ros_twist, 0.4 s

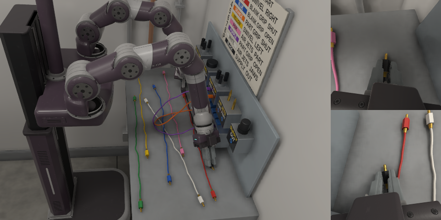R 525 -292 26, 19 -55 -81, -94 -34 1, 13. L 526 268 26, 23 62 -75, 94 -35 1, 15. Base. Camera 175 -955 888, 16 74 -65, 99 -13 9

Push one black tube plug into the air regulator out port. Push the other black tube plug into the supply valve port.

right_twist: {linear: {x: -0.146, y: -0.018, z: 0.087}, angular: {x: 0.08, y: 0.04, z: 0.08}}
right_gripper: {position: 0.000}
left_twist: {linear: {x: -0.125, y: -0.021, z: 0.100}, angular: {x: -0.09, y: 0.05, z: -0.07}}
left_gripper: {position: 0.000}
cmd_vel: {linear: {x: 0.000, y: 0.000}, angular: {z: 0.000}}
